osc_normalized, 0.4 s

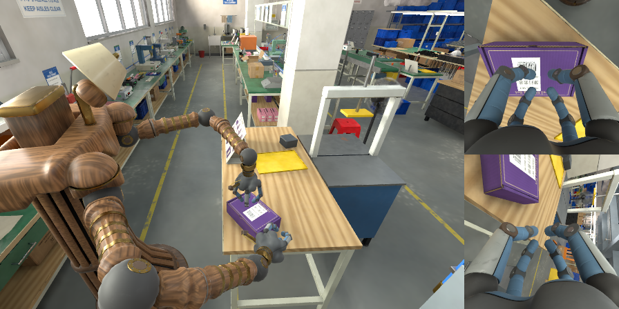R 733 -345 187, 60 66 -45, 78 -38 49, 26, tips 0 -23 179, 22 0 179, 0 23 179, -23 0 179. L 678 -72 155, 3 1 -100, -92 38 -2, 42, tips 0 31 179, 30 0 179, 0 -30 178, -30 0 178. Base. Camera 395 -914 1019, 19 82 -54, 97 -23 0

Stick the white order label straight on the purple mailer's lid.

[0.001, 0.001, -0.001, 0.000, 0.000, 0.000, 0.73, 0.000, 0.000, 0.000, 0.000, 0.000, 0.000, 0.000, 0.000, 0.000, 0.000, 0.000, 0.000, -0.189, 0.464, 0.289, -0.011, 0.014, -0.001, 0.55, 0.000, 0.000, 0.000, 0.000, 0.000, 0.000, 0.000, 0.000, 0.000, 0.000, 0.000, 0.000, -0.002, 0.001, 0.000]
